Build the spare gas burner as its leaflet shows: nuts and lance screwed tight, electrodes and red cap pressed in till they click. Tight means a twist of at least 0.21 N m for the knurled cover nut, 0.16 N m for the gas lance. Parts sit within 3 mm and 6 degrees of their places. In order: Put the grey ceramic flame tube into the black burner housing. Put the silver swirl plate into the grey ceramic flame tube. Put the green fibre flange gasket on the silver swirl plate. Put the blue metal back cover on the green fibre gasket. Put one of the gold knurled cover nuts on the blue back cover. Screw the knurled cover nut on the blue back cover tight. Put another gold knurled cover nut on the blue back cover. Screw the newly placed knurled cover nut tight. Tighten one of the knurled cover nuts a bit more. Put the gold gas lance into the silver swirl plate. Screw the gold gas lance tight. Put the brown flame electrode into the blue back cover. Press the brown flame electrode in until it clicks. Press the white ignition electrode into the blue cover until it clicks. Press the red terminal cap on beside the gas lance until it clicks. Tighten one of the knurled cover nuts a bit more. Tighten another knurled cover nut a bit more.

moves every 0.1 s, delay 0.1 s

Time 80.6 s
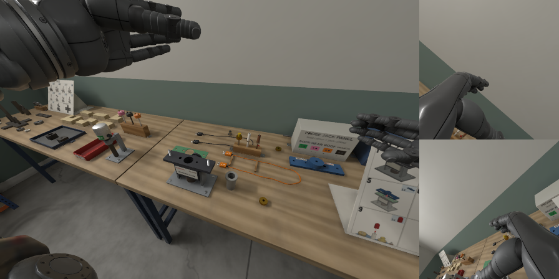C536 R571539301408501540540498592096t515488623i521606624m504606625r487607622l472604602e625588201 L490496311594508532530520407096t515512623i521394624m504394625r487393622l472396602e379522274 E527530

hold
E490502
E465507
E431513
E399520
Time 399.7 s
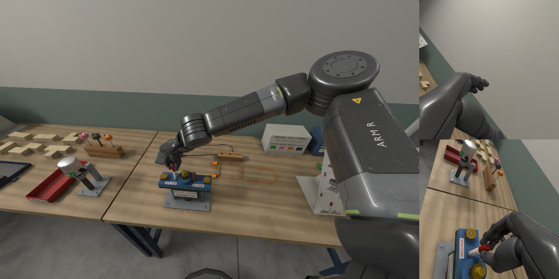C540 R467600333498600501419498558006t514533624i525554626m506554625r490543556l478542551e562524321 L434496296549508587584519450096t515512623i521394624m504394625r487393622l472396602e382515186 E485538

R501505500
R501504500
R501504501i498485493m500495497
R501499501
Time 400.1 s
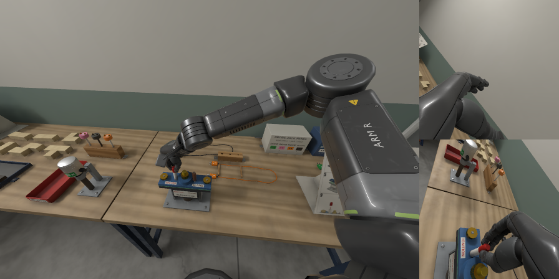C539 R467602333498600501419498558006t517533624i522556626m506552625r490543556l478542551e562525322 L434496296549508587584519450096t515512623i521394624m504394625r487393622l472396602e382515186 E485538

Rt502520493m500496498
hold
hold
hold
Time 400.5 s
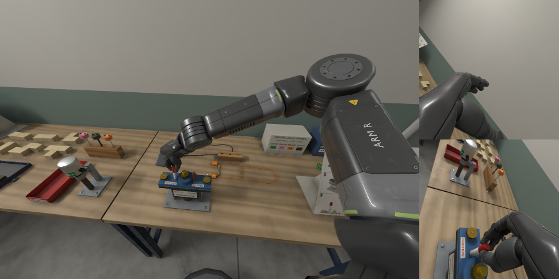C540 R467602333498600501419498558006t516533624i524555626m506553625r490543556l478542551e562525322 L434496296549508587584519450096t515512623i521394624m504394625r487393622l472396602e382515186 E485538

hold
R501501500t503523491i496483493m500494497
R501503500t503527489i496481492m500492496
R501505500t503528489
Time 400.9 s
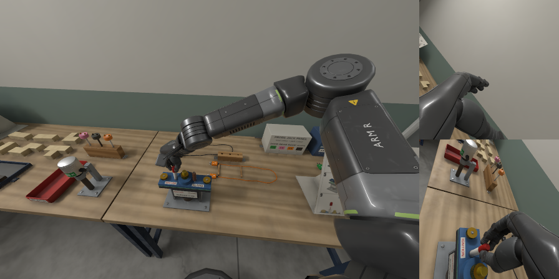C539 R467602333498600501419498558006t516533624i524555626m506553625r490543556l478542551e562525322 L434496296549508587584519450096t515512623i521394624m504394625r487393622l472396602e382515186 E485538

R501507500i496480491
R501509500i499481491
R501510500i498480491
R501512500
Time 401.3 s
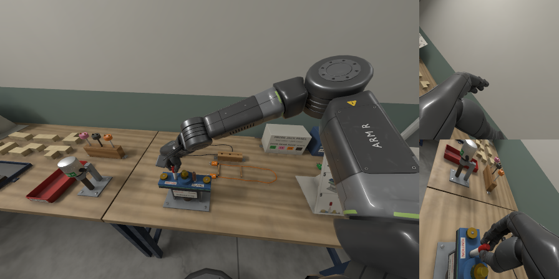C539 R466602334497600501419497558004t514534624i527553625m506553625r490543556l478542551e561526323 L434496296549508587584519450096t515512623i521394624m504394625r487393622l472396602e381515186 E485538

R501512500
R501512501t506528489i498485494m499488493
hold
hold
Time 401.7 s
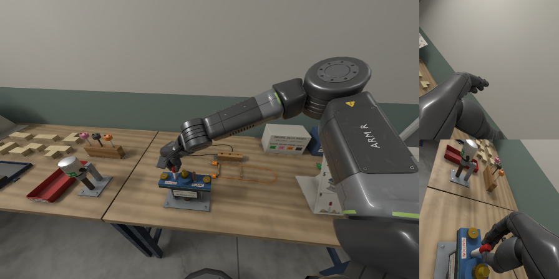C539 R466603334497600502418497558005t511534624i524553625m506554625r490543556l478542551e561526323 L433496296549508587584520450096t515512623i521394624m504394625r487393622l472396602e381515187 E485538

hold
R501507501
R501504500
R501500501
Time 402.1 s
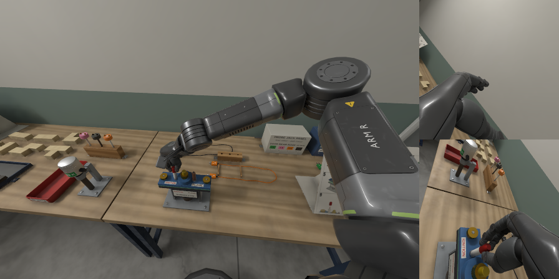C539 R466603334497600501419497558004t512534624i526552625m506553624r490543556l478542551e561526323 L433496296549508587584519450096t515512623i521394624m504394625r487393622l472396602e381515186 E485538

R501497500
hold
Rt506524491i495488495m499489495
Rt506525490i494487494m499489494
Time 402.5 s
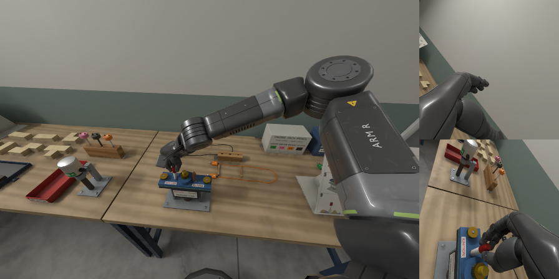C540 R467602333498600501419498558004t512534624i526553625m506554625r490543556l478542551e562526322 L434496296549508587584519450096t515512623i521394624m504394625r487393622l472396602e382515185 E485538

Rt506527489m499488493
Rt504520492i496489495m500492495
R501499501500499500500t502507498i500496499m501498499
R501499502t501499500i501500500m501501500
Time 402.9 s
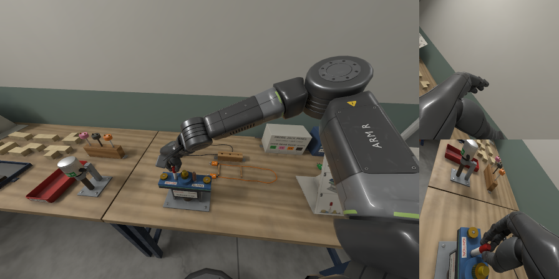C539 R467602333498600501418498558004t511534624i524554626m504552624r490543556l478542551e562526322 L434496296549508587584519450096t515512623i521394624m504394625r487393622l472396602e382515186 E485538

Rt500499500i501501500m501502500
Rt500499500i500501500m500502500
Rt500498499i500502499m500503500
Rt501496500i501508500m500507501r500499501l500499501
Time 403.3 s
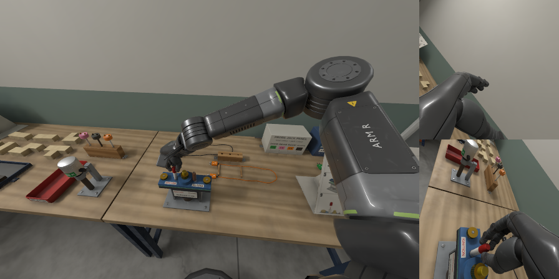C540 R467602333498600501418498557008t512532624i526555626m505554624r490543556l478542551e562526322 L434496296549508587584519450096t515512623i521394624m504394625r487393622l472396602e382515186 E485538

Rt502496500i499510500m500508501r500499502
Rt503498501i498506500m501506501r500498506l501498505
R501496500t502502500r500499504l501499504
R501488500i499498500l500500504
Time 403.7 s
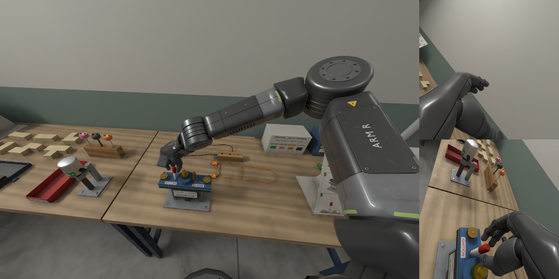C540 R467602333498600501418498557020t513528624i525564626m505562625r490542558l478540553e562526322 L434496296549508587584519450096t515512623i521394624m504394625r487393622l472396602e382515186 E485538

R505476500t501496500i499505500m500507500r500498503l500499504e507484492
R512464499500501500500t501492500i499508500m500509500r500498503l500499504
R524468497500504500500m500508500r500499503l501499503
R539488495499506499500r500500502
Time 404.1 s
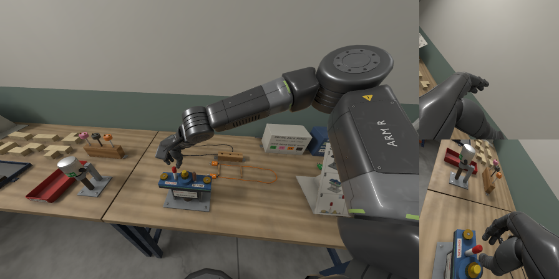C540 R469593333498600501418498558027t515526624i524567626m506568625r490539563l478539558e565520319 L434496296549508587584519450096t515512623i521394624m504394625r487393622l472396602e382515185 E485538

R548510495499507499500e539503490
R549523496499508499500r500501502e538510492
R543530496499507499500e532516495
R535534497499506499500e525520498
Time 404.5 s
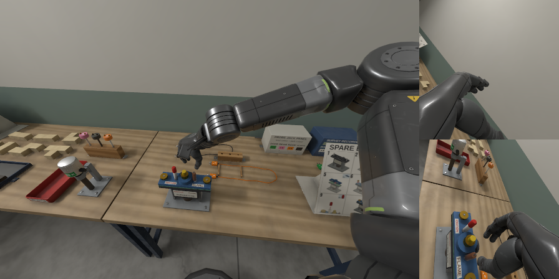C539 R488596331499600500425499567035t515522624i523571626m506572625r491540565l479539559e584523315 L434496296549508587584519450096t515512623i521394624m504394625r487393622l472396602e381515186 E485538

R525533498500504499500
R513526499
R504516500
hold
